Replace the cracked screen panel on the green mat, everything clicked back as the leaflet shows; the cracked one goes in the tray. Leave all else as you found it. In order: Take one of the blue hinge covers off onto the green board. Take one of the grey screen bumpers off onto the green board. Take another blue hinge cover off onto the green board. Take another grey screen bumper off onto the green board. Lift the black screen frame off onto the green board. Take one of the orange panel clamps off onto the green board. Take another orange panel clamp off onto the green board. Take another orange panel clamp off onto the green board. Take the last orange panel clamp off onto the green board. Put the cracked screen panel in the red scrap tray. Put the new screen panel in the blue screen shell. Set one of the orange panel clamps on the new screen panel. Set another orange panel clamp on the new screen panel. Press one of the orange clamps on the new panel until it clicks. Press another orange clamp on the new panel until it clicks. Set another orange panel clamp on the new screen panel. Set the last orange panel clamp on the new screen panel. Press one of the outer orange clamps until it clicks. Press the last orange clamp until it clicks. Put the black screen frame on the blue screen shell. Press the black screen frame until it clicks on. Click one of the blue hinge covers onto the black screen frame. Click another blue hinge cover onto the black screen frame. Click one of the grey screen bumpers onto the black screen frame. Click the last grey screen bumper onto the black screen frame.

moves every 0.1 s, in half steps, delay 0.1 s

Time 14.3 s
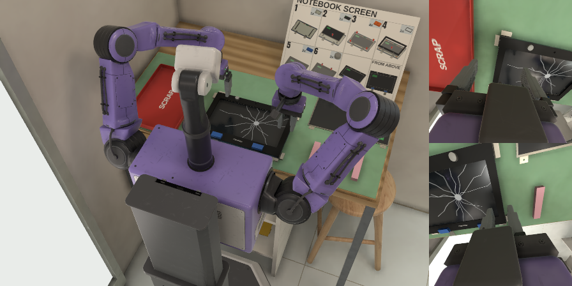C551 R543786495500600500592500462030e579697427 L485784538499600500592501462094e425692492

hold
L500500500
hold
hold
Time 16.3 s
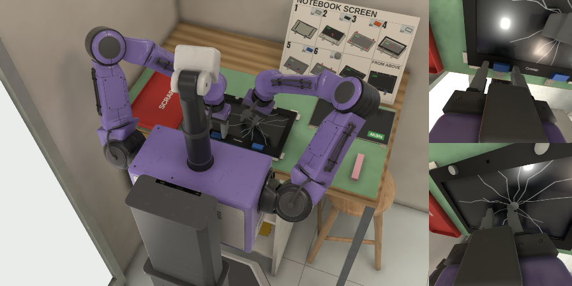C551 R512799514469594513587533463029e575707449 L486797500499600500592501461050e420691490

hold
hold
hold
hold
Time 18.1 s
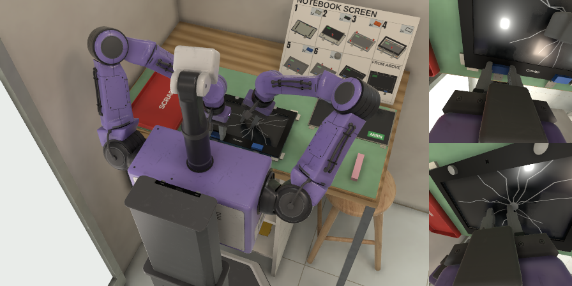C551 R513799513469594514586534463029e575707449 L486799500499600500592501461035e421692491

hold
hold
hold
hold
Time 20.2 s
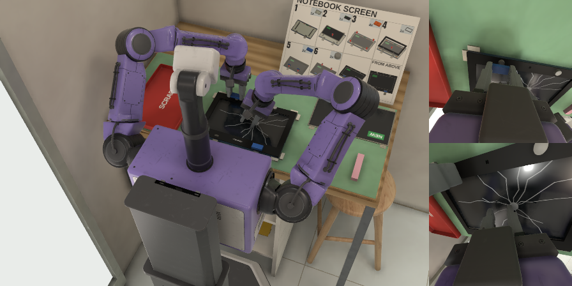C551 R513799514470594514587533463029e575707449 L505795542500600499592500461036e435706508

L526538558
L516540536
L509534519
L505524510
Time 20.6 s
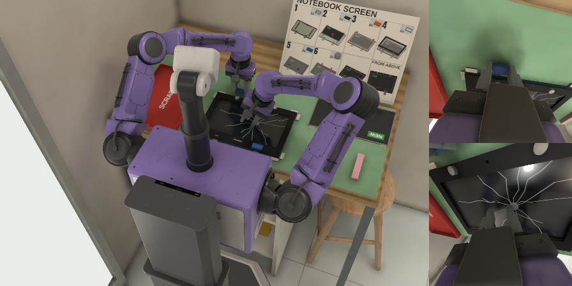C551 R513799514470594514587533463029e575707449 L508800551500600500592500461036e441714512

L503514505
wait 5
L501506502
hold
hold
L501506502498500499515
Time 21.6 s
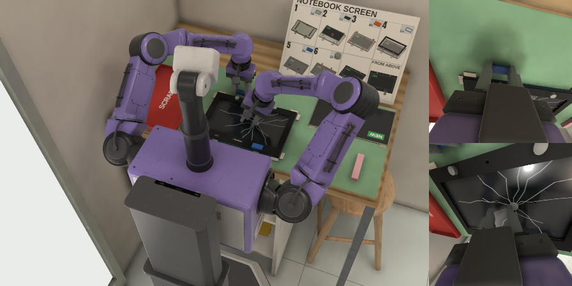C551 R513799514470594514587533463029e575707449 L509802552500600500592500461036e442715513

hold
hold
hold
L501498502
L500486500
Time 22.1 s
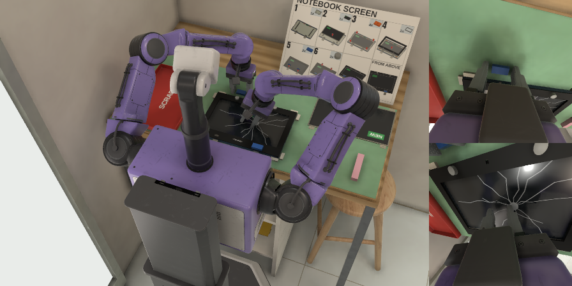C551 R513799514470594514587533463029e575707449 L509803552500600500592500461051e442715513

L497470495
L491462476
L484462457e467462479
L480478448
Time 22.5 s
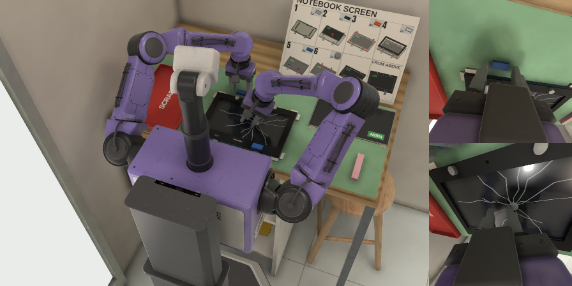C551 R513799514470594514586533463029e575707449 L508799550500600500592500461051e441713512

L481498452
L487516469
L494524486
L497522495
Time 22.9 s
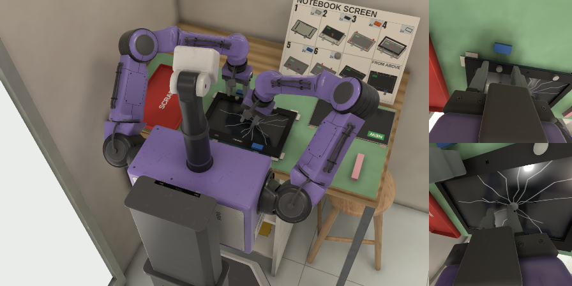C551 R513799514470594514587533463029e575707449 L505797542501600500592499461051e436708509

hold
hold
hold
hold
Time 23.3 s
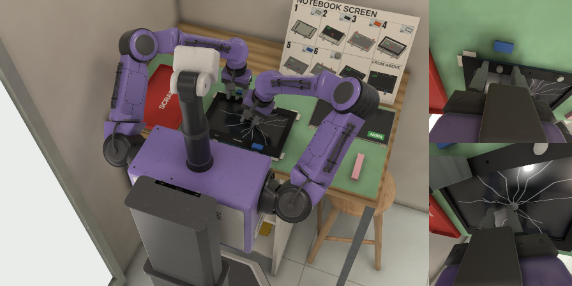C551 R513799514470594514587533463029e575707449 L505799541500600500592500461051e436708509

L501502504500500500460
L501502504500500500460
L501502504500500500460
L501502504500500500482
hold
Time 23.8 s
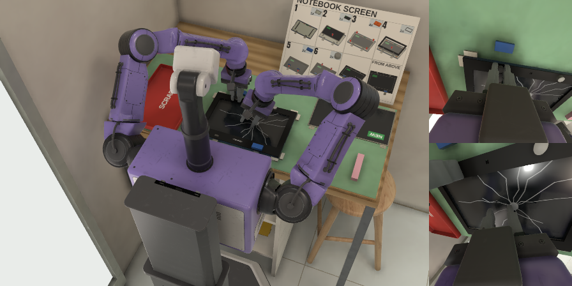C551 R513799514470594514587533463029e575707449 L504799541500600500592500461013e436708509

hold
L503498503
L503488503
L504480507
L507474517
L514482538
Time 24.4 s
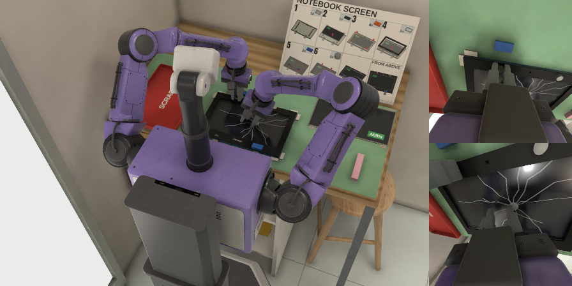C551 R513799514470594514587533463029e575707449 L505797542501600500592500461013e436707508

L523490561
L527504575
L530518578e539552529
L525530568e535554528
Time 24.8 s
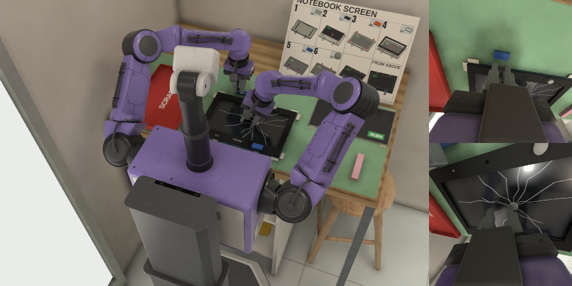C551 R513799514470594514587533463029e575707449 L507795549500600500592499461013e439710510

L520538552
L514540536
L508536521
L505526512
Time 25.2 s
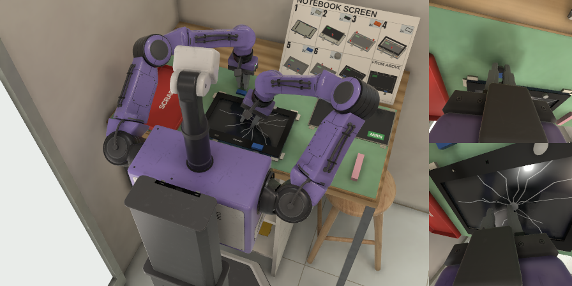C551 R513799514470594514586533463029e575707449 L511799557500600500592500461013e444718514

hold
hold
hold
hold
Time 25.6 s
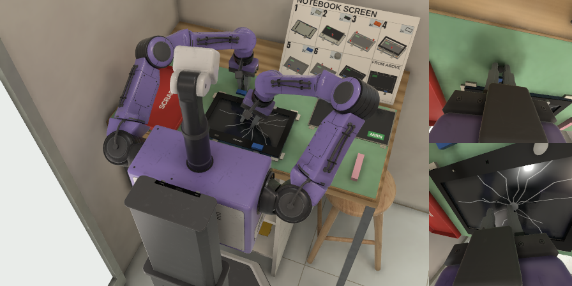C551 R513799514470594514586533463029e575707449 L511802559501600500592500461013e445720515

R499508502500500500521 L501504502499500502517
R501498498498500499500 L501502502
R506488487496500493500 L500488500498500499500
R518482468493498488500 L503470490497500495500
R521480444491498481500 L505454464497500491500
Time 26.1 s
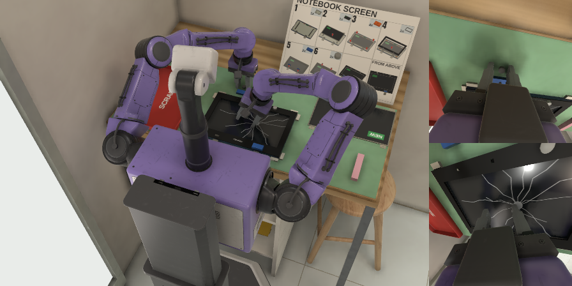C551 R511798514470594514587533462048e574706448 L511803559500600500592500461030e446720515

R518478426490500478500 L502448434495500484500
R515486417489500476500e477458458 L496460403492498479500e432446481
R518494414489500474500e479460458 L495476379489500476500e424450481
R521500419489500476500 L499490366489500476500e424456481
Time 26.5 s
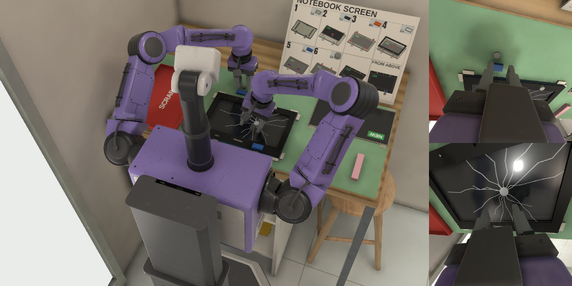C551 R515795504480598509590522461050e571700442 L511795551507600497592492461030e439713512

R521502423490500478500 L500496362489500476500e431462479
R517504432489500480500 L501498368488500478500e439470481
R514506441491500483500 L497502380488500478500e448478484
R508514459492500485500 L497510399489500480500e459488490
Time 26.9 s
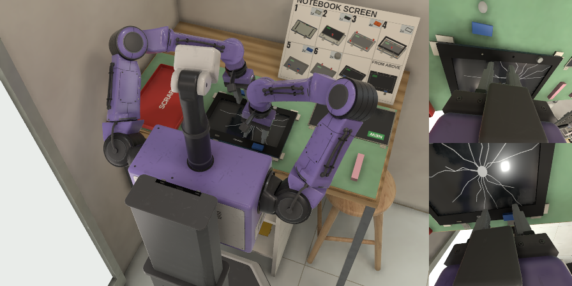C551 R518795492492600504591509461050e568695436 L511794530520598492590478462030e428706509

R506522475495500490500 L500520418492500485500e472496496
R504524487 L500528446493500488500e485504502
R502520494 L502532467e496508507
L500532485
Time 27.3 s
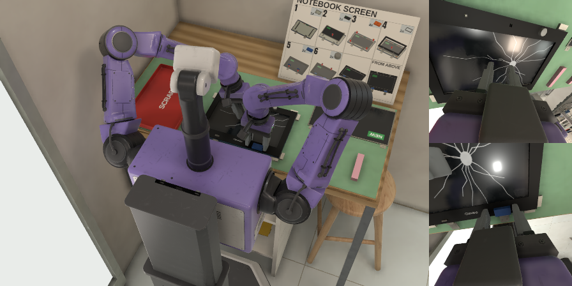C551 R519798486499600500592501460050e565693436 L511796516530595488587468463030e423705507

L500528494
R500502500 L499522498
hold
hold
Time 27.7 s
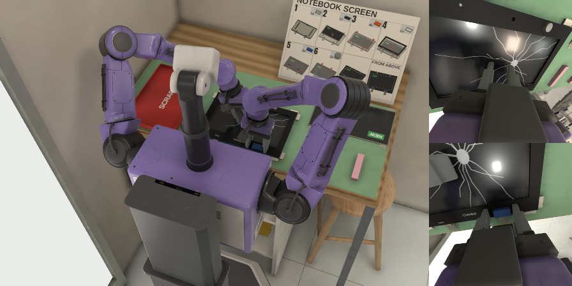C551 R519799486499600500592501460050e565693437 L511799515532594488587466463029e423705508

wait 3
R501500502
hold
hold
R503496503
R506492502499498498500
R506494502
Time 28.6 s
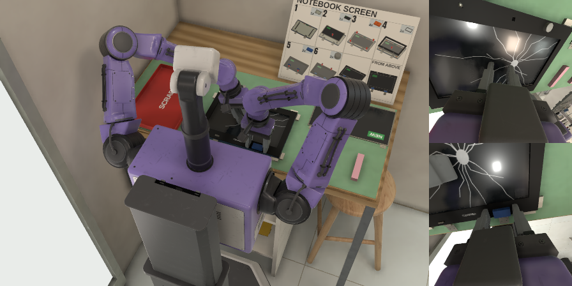C551 R519799486499600500592501460050e565693437 L511799515531594488587466463029e423705508

R504500501
R502504501500500500500
hold
hold
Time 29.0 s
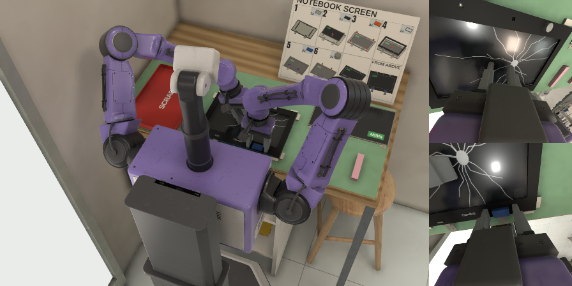C551 R520798486500600500592500461050e565693436 L511799514531594488587466463029e423705508

hold
R501500502500500500460
R501500502500500500460
R501500502500500500460
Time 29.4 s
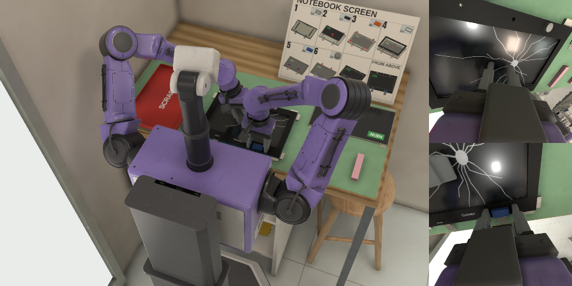C551 R520799486500600500592500461035e565693436 L511799514531594488587466463029e423705508

R501500502500500500490
R501500502500500500490
R501492502500500500490
R501484504
R506476514
R513478531
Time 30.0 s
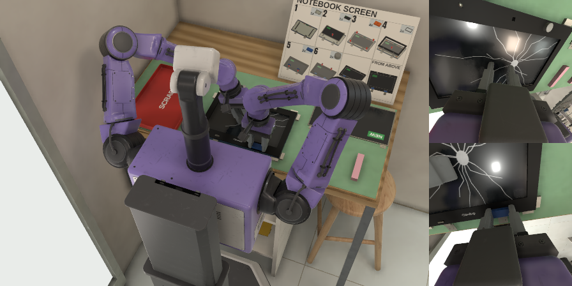C551 R520798486500600500592500461035e565693436 L511799514531594488587466463029e423705508

R526484560
R538492587
R546498610e513534554
R552500623
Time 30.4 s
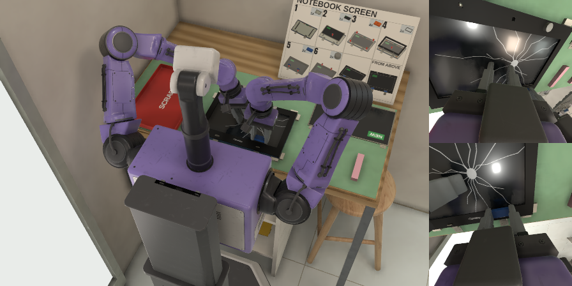C551 R523795493500600500592500461035e566694437 L511799514531594488587466463029e423705508

R555502628
R556502630
R555502628e500552567
R554502625
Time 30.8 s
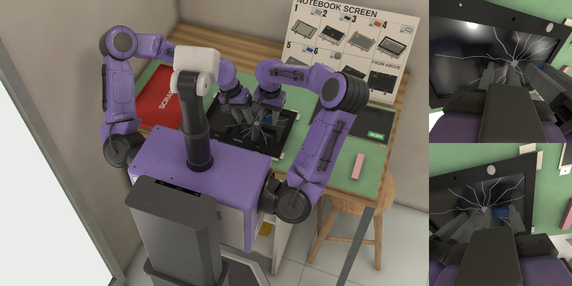C551 R531794512500600499592500461035e567701448 L511799514531594488587466463029e423705508

R549508613
R543518599
R532530579
R524538558
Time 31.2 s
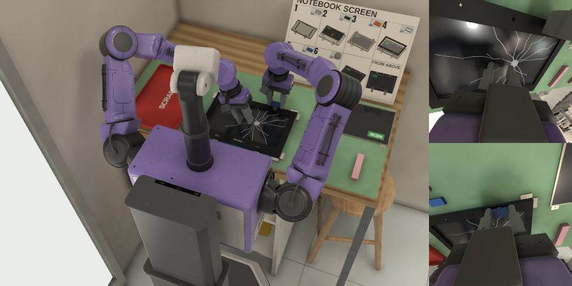C551 R539795530500600499592500461035e566709458 L511799514531594488587466463029e423705508

R514538536
R509534519
R503524509
hold
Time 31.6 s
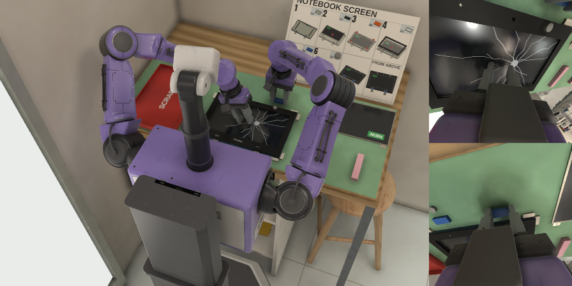C551 R542801538500600500592500461035e565715463 L511799514531594488587466463029e423705508

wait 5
R501504502
hold
hold
R501504502500500500515
hold
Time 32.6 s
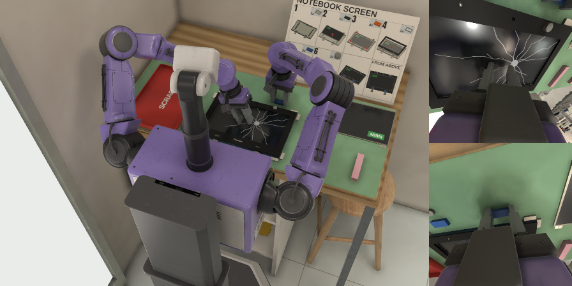C551 R542802538500600500592500461035e565716464 L511799514531594488587466463029e423705508

hold
hold
R500492500
R499476498e507494492
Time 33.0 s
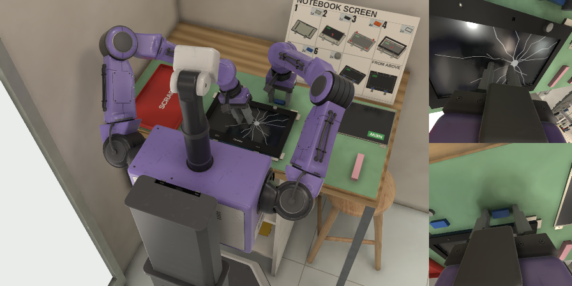C551 R542802538500600500592500461050e565716464 L511799514531594488587466463029e423705508

R492464485e508480481
R483458466
R478468449
R475488446
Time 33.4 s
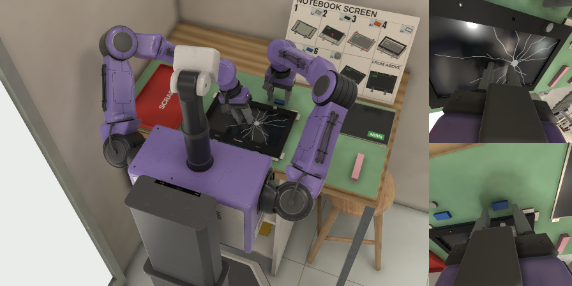C551 R540797535500600501592500461050e566713461 L511799514531594488587466463029e423705508

R480508456
R489522476
R495524490
hold
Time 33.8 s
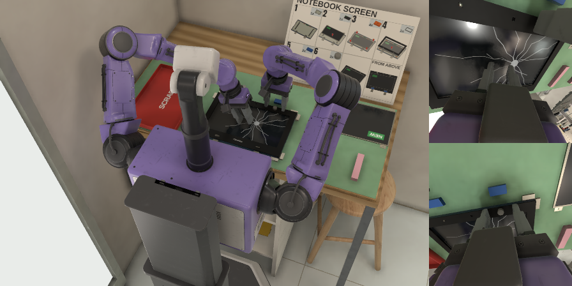C551 R537797528501600501592500461050e566709457 L511799514531594488587466463029e423705508

hold
hold
hold
R501502502499500502460
R501502502499500502460
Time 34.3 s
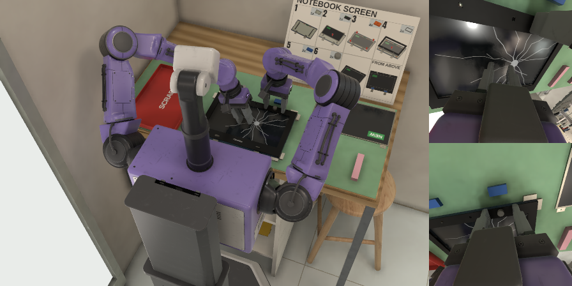C551 R537799528500600500592500461050e566709458 L511799514531594488587466463029e423705508

R501502502500500500460
R502500501500500500485
hold
R502492501
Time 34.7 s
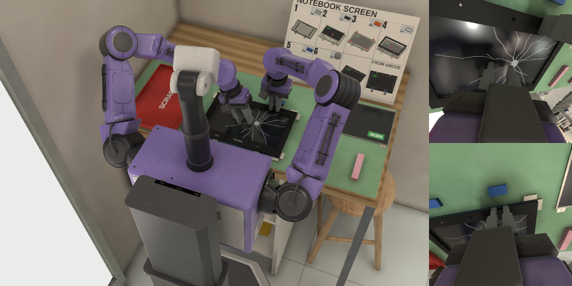C551 R537799528500600500592500461013e566709458 L511799514531594488587466463029e423705508

R503484503
R507476512
R511476526
R521484548
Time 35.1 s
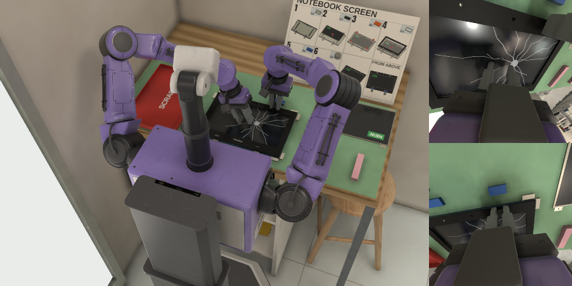C551 R538796529500600500592500461013e566709457 L511799514531594488587466463029e423705508

R530494568e495538536
R534510575
R532522573
R526534558
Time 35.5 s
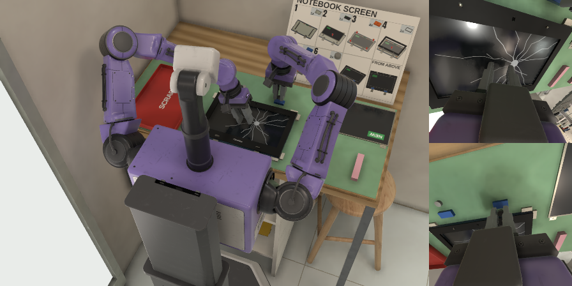C551 R542795538500600500592500461013e565713461 L511799514531594488587466463029e423705508

R519538541
R511538524
R506532514
hold
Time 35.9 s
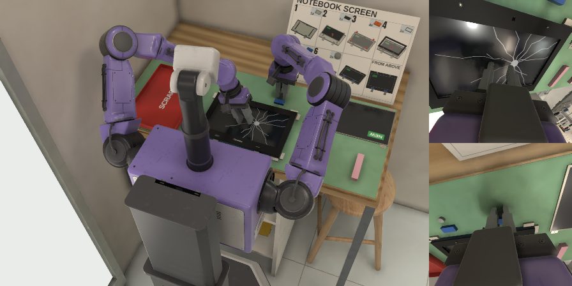C551 R545801545500600500592500461013e564720467 L511799514531594488587466463029e423705508

hold
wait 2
R502502501500500500517 L501512498
R502500501 L503504497
R502486499 L508492494
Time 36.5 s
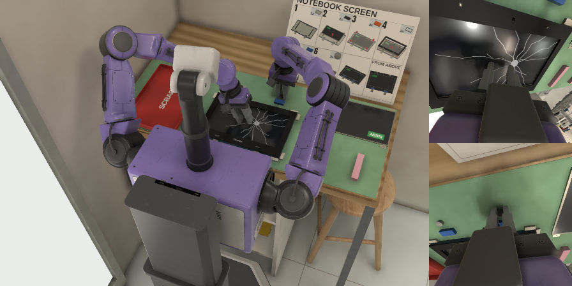C551 R545802545500600500592500461013e563721468 L511799514531594488587466463029e423705508

R501470490 L517482493
R500456465 L529476486
R502454434e531446447 L539472483
R501466400e543436427 L544478480
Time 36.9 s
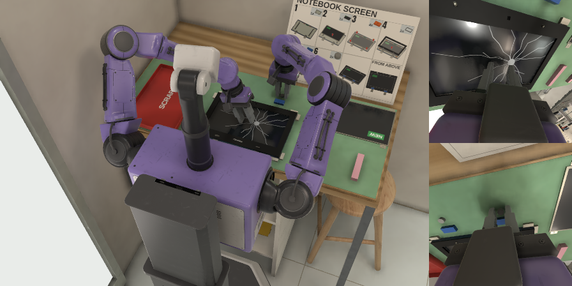C551 R545799544500600500592500461030e564718466 L513797514531594487587466464030e424704507

R502482377e549436415 L546488481
R501494366e547440408 L541502481
R502500365498500501500e543448408 L536510486
R501502375e536458415 L527518487
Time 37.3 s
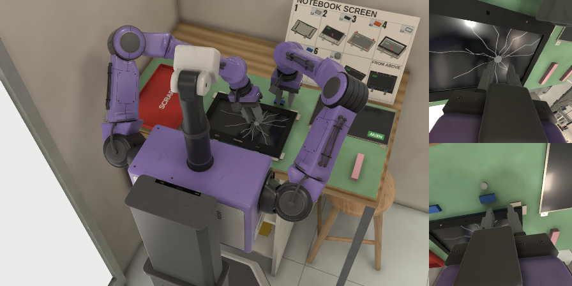C551 R545795527500600501592500461030e571708453 L520795511531594487587466464030e430704506

R501506387e529468425 L519522493
R500516412e523480446 L510522495
R499528435e516492467 L504520499
R499534462 L502522501
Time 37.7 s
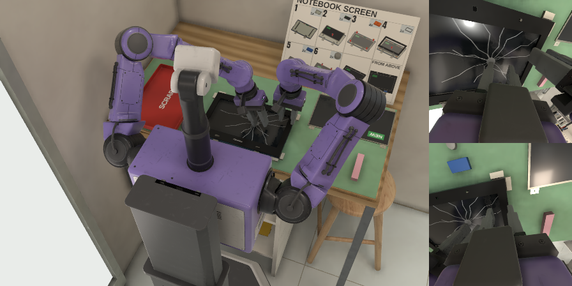C551 R546795509500600501592500461030e576702440 L524797509531594487587466464030e434705507

R500532481 L500524500
R500522494 L500522500
L500522500
hold
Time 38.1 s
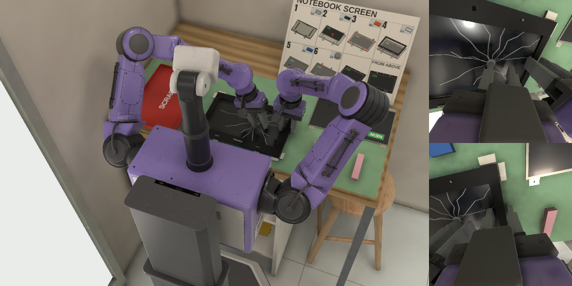C551 R545800504500600500592500461030e577702439 L524799509532594487587466463029e435705507

hold
hold
R501502502500500500470
hold
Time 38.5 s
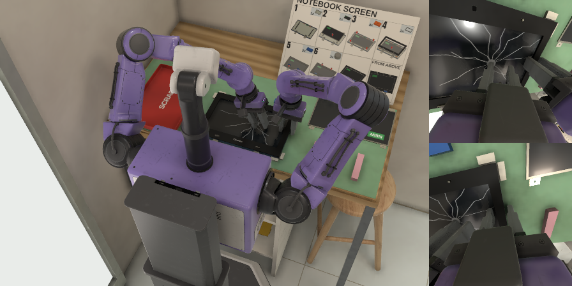C551 R545801504500600500592500461025e577702440 L524799509531594487587466463029e435705507

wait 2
R501500502
R501492502
R501484502
R501474502
R501470502
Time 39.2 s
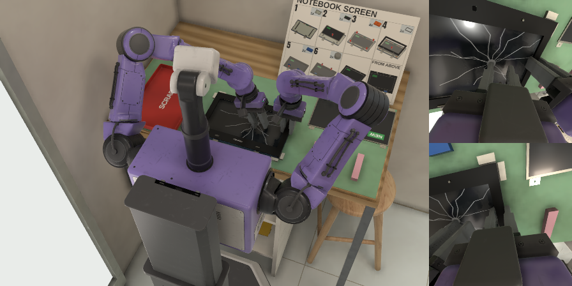C551 R545800504500600500592500461018e577702439 L524799509531594487587466463029e435705507

R501478502
hold
hold
hold
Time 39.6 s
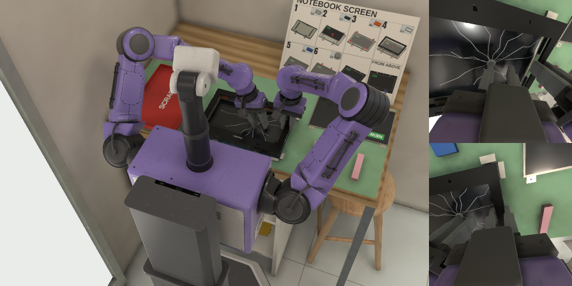C551 R545796503500600500592500461018e577701437 L524799509531594488587466463029e435705507

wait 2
R514496494 L500498500
R530490484 L500476500
R555490464e537504448 L500448500
R575492446e551510428 L500426500
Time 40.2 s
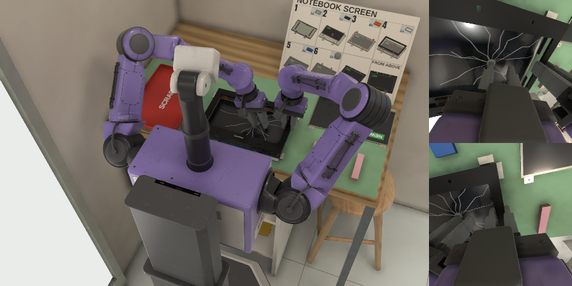C551 R547795503500600500592500461018e578700435 L524798509531594487587467464030e435705506

R594496431e561516410 L488436498502500501500
R608498420e561524395 L474462496503500505500
R616500416e558532386 L451486497503500509500
R614502416e553540382 L434498497504500514500
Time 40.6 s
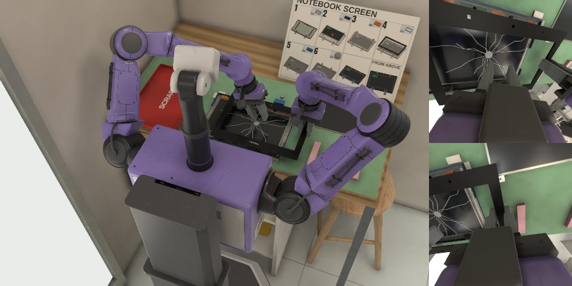C551 R560794494500600501592501461018e587702422 L522789509531594488587467463030e430701504

R603502423e542542391 L421500497506500514500e455482482
R591502429e556578398 L418500496505500516500
R582500437e580644401 L418500496507500517500
R581502439e590714404 L417500498507500517500
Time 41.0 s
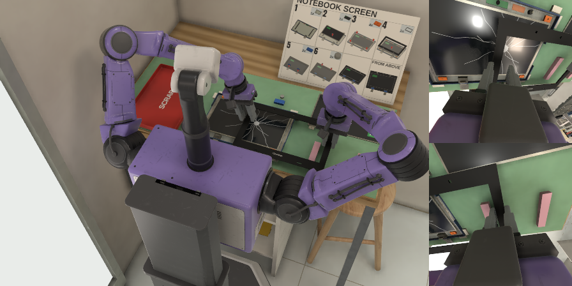C551 R578794481499600501592501461018e595710404 L512788508524597490589474463030e424699501

R586502438 L415500497507500519500
R593504434 L413502496507500519500
R601502430e502722444 L407500497507500519500
R606504426e479664452 L405502496507500519500
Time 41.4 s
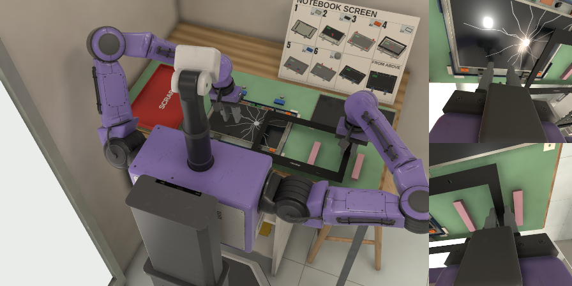C551 R590794471499600501592502462018e608746389 L498788508515599494591484462030e416696496

R604508425e470604449 L411500496507500519500e454492473
R592518432e470564453 L422502495505500516500e454502486
R568532450e476540461 L436502497506500514500e454512499
R543544467e482526471 L448508499505502512500e462516509
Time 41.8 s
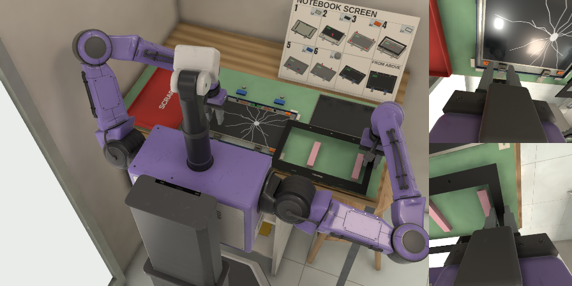C551 R606795461499600501592501462018e604769381 L484788507506600498592493462030e409694492

R522544484e487516481 L464512502503500509500e475518513
R511536493 L479512502502500507500e487514515
L490510499
hold
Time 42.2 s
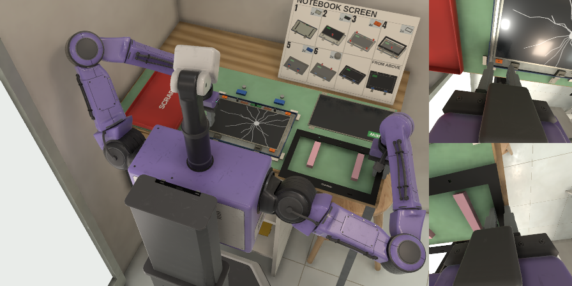C551 R611801457500600500592500461018e601773377 L478790507501600500592499461030e404697493

hold
hold
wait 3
L501496498
hold
